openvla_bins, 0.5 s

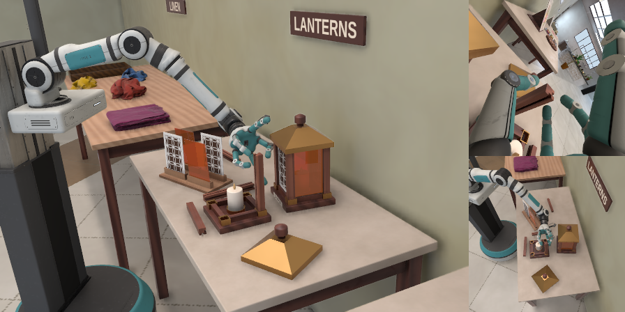R 67 2 1415, 32 49 -81, -95 17 -28, 52, tips 0 -34 147, 112 -37 129, 20 27 147, -20 27 147, -111 -36 131. Base. Camera 730, -7 -93 -36

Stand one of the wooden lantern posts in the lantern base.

105 125 118 128 128 128 84 128 128 128 128 128 128 128 128 128 128 128 128 127 128 127 128 128 128
